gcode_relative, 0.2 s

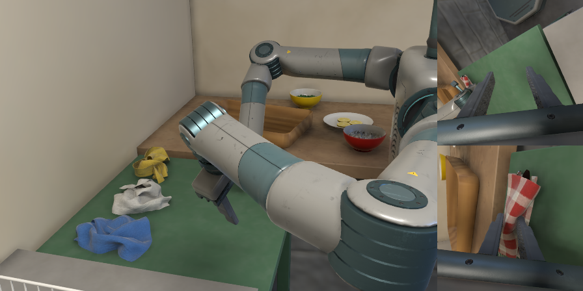R 503 -267 29, 0 -83 -56, 0 56 -83, 26. L 437 298 222, -7 -54 -84, 36 77 -52, 60. Base. Camera 241 1066 694, 27 -88 -39, -96 -28 -4

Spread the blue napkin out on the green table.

T1 G91 G1 X0.3 Y8.7 Z0.1
